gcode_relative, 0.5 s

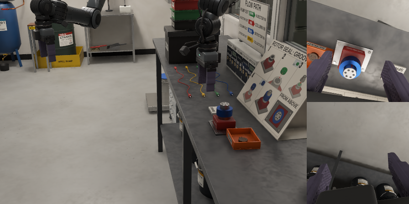R 533 44 222, 0 0 -100, 0 -100 0, 94. L 168 639 179, 0 0 -100, -39 -92 0, 80. Base. Camera 1019 1577 602, -52 -78 -36, -83 56 -2

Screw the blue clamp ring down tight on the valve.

M2
